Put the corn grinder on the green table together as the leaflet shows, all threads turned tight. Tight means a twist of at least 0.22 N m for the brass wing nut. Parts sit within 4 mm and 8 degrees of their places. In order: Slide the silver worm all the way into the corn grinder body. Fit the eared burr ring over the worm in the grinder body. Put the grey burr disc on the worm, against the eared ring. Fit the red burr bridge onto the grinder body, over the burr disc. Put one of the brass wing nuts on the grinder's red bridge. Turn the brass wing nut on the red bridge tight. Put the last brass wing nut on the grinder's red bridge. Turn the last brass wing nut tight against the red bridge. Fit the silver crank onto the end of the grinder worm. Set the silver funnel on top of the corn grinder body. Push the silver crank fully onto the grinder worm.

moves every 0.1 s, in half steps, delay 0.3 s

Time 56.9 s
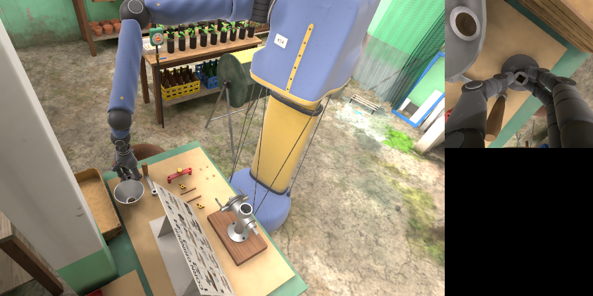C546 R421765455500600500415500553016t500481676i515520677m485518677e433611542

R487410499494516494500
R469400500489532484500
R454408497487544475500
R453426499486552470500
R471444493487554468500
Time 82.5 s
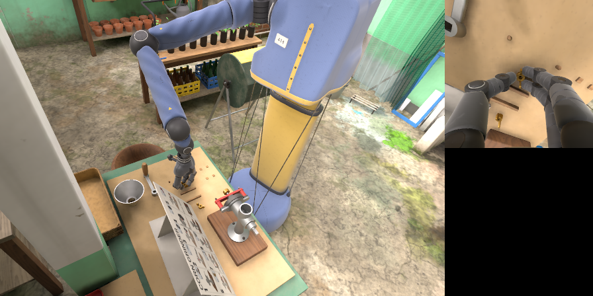C546 R484767450500600500557500582009t500484677i515515678m485515678e438641539

R502484501t500507497i500494498m500494498
R504468500498502499500
R506446499490502494500
R508432498481504488500
R513432491471508482500
R523444482466508476500
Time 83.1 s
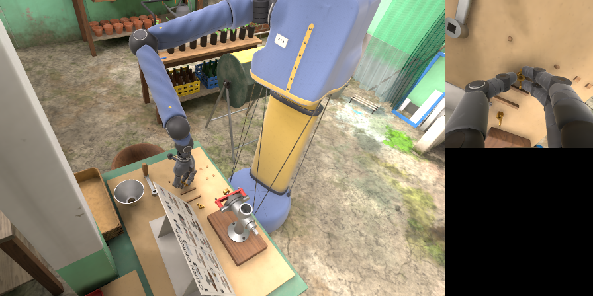C546 R484765450500600499557501582007t500485676i515514678m485515678e438640540

R531458474463508472500
R534466465463508472500e485532597
R535474463462508471500e493540593
R538476463462508471500e499546587
R534476465462510471500
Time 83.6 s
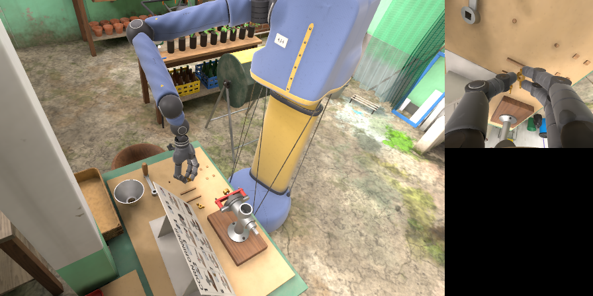C546 R488750446515596475563510577007t500485676i515514678m485515678e431640562

R533478467462510471500
R530478467462510471500
R530476467462510471500
R528474471462510471500
R528472471461508468500
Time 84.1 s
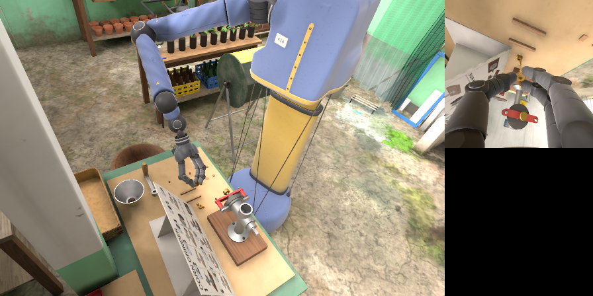C546 R497743436533577445572517567007t500485676i515514678m485515678e431651582

R525470471461506468500
R525472471463504469500e529564528
R528476468463504469500e534568514
R532480461464502467500
R530488460466502471500
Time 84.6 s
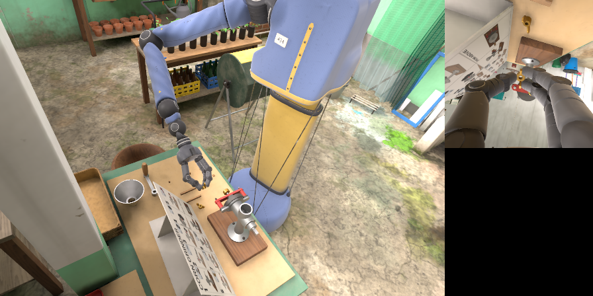C546 R504735427544545423581517556007t500485676i515514678m485515678e436666594

R527492461471502475500
R523498467477502481500
R521498475483502487500
R513500487
hold
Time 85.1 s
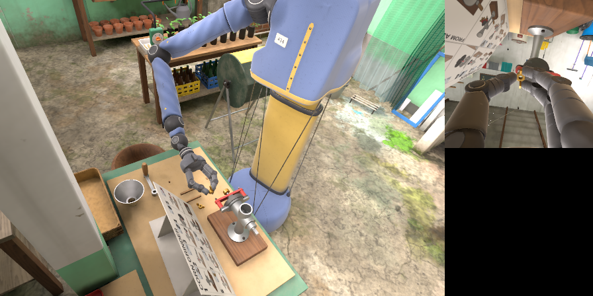C546 R511730417550509414585511551007t500485676i515514678m485515678e446684593

hold
hold
R508498491500502496500
R512500481500504493500
R513500480500502496500
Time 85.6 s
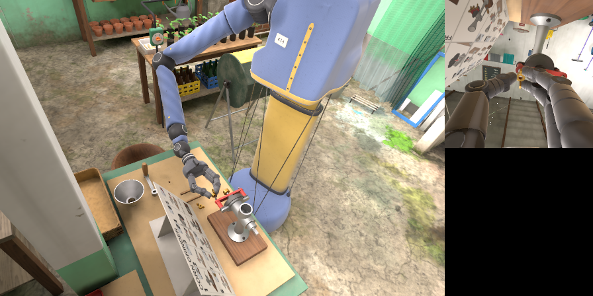C546 R513730413550499413586509549007t500485676i515514678m485515678e450690590

R510500485
R508498491
hold
hold
R505496496
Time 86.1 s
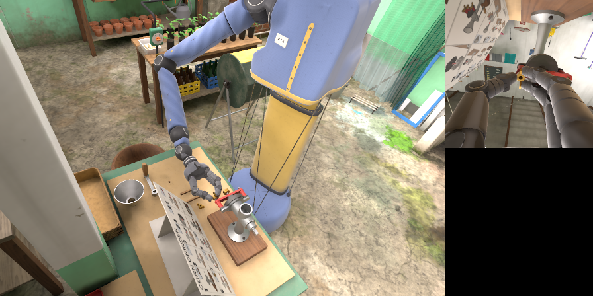C546 R514730410548498413587506548007t500485676i515514678m485515678e452693588

R506496494
R507496493
R507496493503500495500
R507496493521500463500
R507498493542498430500e516522505
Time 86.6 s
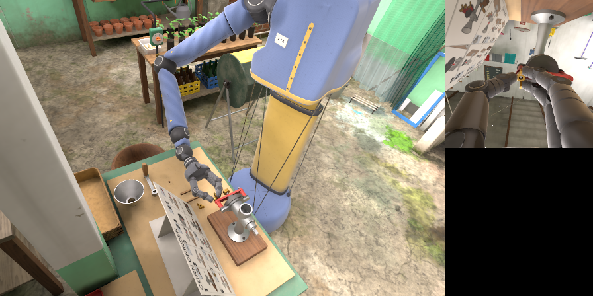C546 R515730409548498413587506548007t500485676i515514678m485515678e452693587

R508498495552498410500e521528508
R508496495555498407500
R508496495556498405500
R508496495557498403500
R508496495558498402500e531534508
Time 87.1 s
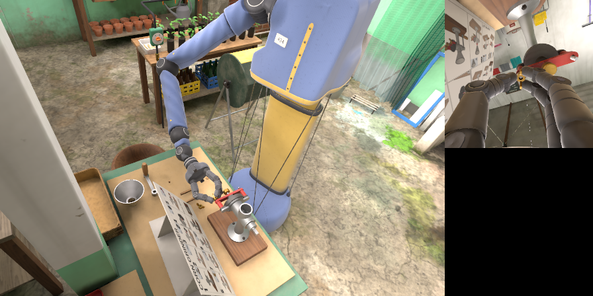C546 R515731409549499413576450543007t500485676i515513678m485516678e455697588

R508494495557498403500e528532504
R508494495556498405500e531532503
R506494494553498408500
R506494494537498438500
hold
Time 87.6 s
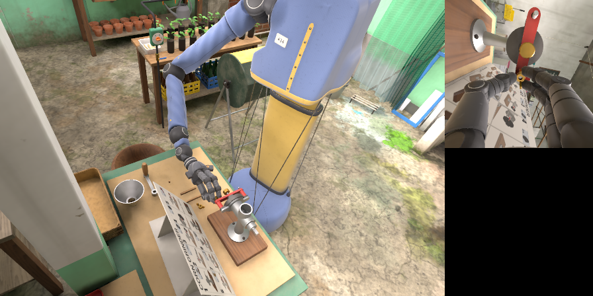C546 R516731409550500413504400502007t500484676i515513677m485515678e462706592

R503496495503500495500
hold
hold
Rt500506498i500498499m500495498
R502496497t500502500i500499500m500498500
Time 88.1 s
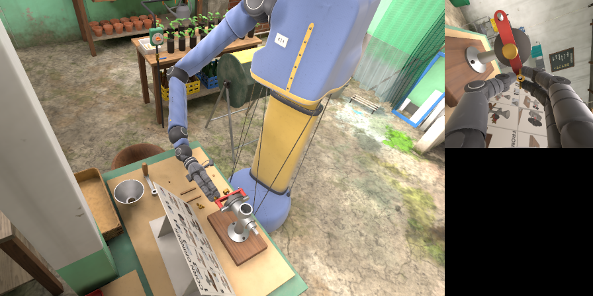C546 R516731409551500414469407481007t500484676i515512677m485515677e467710592

Rt500499500i500501500m500501500
R501496498t500498500i500502500m500502500
Rt500497500i500504500m500504500
R501498503t500496500i500505500m500505500
R493498519t500488499i500515500m500511500
R482496536498500499500t500481500i500521501m500519501
R476482534492504495500t500476500i500525500m500524500
R476468523484508492500i500519500m500519500
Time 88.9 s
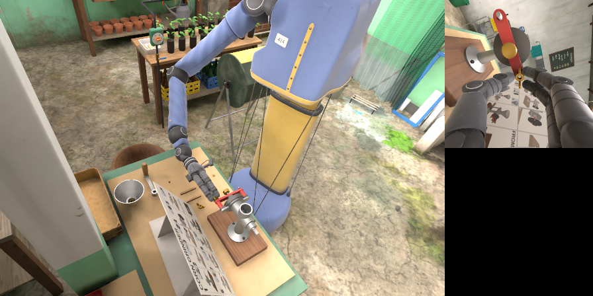C546 R515731410551500414469407481017t500479676i515517677m485519678e467710593

R479458510479510489500
R480452502475512484500i500505500
R482448495473512483500
R482450495472512485500
R488466500482508491500
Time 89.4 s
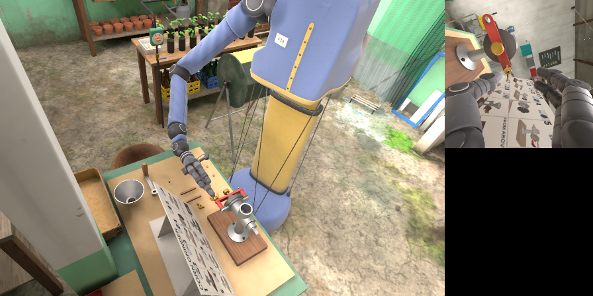C546 R509724416546487412462408494068t500454676i515544678m485544678e469712601

R497488501
hold
R503498499498500499500
hold
hold
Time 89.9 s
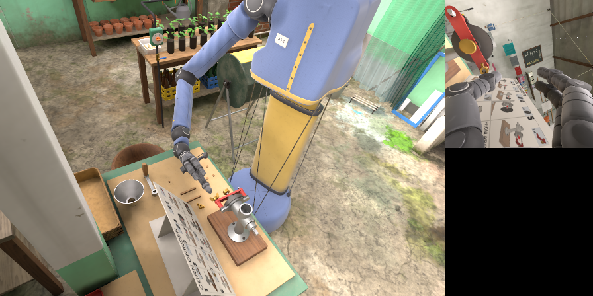C546 R505716415538470412454412510069t500453676i515545678m485545678e477719602

R510498492
R515498484
R515500476e502504478
R512504474e502502475
R501510479e501502479
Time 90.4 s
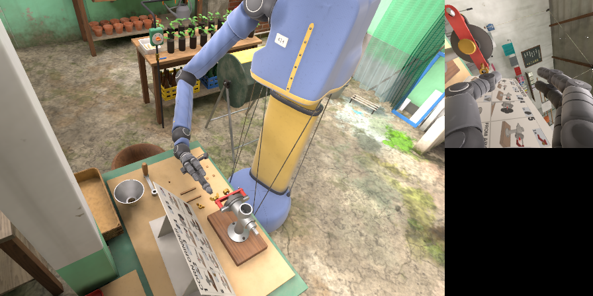C546 R506716414538469413454412511069t500453676i515545678m485545678e478719601

R494516487e501502487
R493526493e503502492
R498534496e507506493
R509536501t500496501e510508499
R521532508e513510506
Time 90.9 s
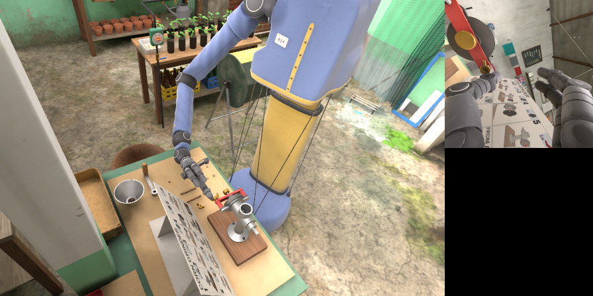C546 R506718409538469413454412511067t500456676i515545678m485545678e479720596

R529520514t500495501e513508513
R536508518e513508517
R536496518e510506518
R533486519e504502519
R526472514e499498516
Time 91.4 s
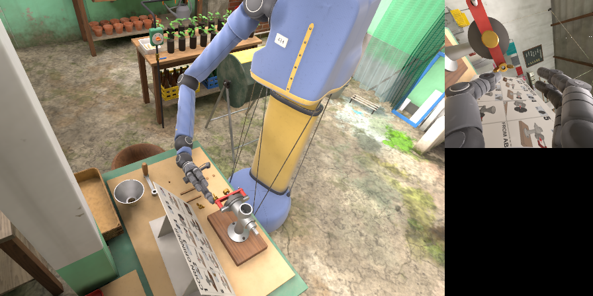C546 R509726411538469413454412511070t500453677i515545678m485545678e481722596

R518466509t500501499e495496511
R508462503t500502499e492494505
R497462498t500503499e488492500
R485466490t500504500e487490494
R476474485t500505500e486490489
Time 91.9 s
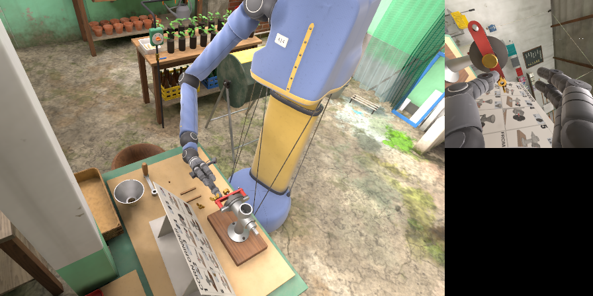C546 R515721414538470413454412511074t500449677i515545678m485545678e482723600

R471484482e489492484
R470498481500502500500t500505500e492494483
R473512483t500504500
R479522484
R488534490
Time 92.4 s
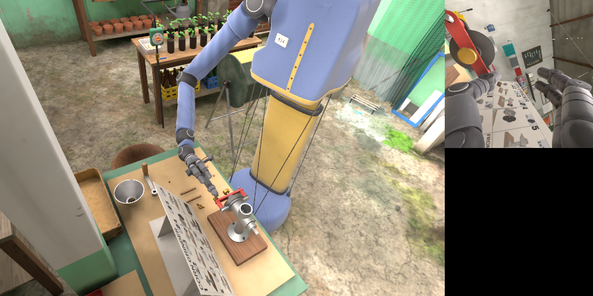C546 R510715411538470413454412510070t500452677i515545678m485545678e479721598

R499538494t500498500
R511536502t500496500
R521530508t500495500
R531520515t500494500
R536508518
